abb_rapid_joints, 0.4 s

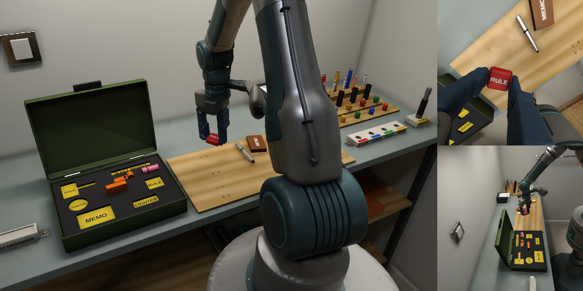R joints 9 30 111 -6 42 -130, 511 -93 982, -8 -6 -100, -80 -59 10, 41. Torso joints 244. Base. Camera -265 309 1572, 73 -37 -57, -44 -90 2
MoveAbsJ [8.7,30.4,111.4,-6.3,41.9,-130.0], vmax, fine, tool0;
g_MoveTo 41.3;
Set_torso [244.4];
Set_base [0.0,0.0,0.0];

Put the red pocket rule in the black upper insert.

MoveAbsJ [-5.1,27.7,115.6,-8.7,39.3,-148.5], vmax, fine, tool0;
g_MoveTo 39.1;
Set_base [0.0,-0.1,0.0];
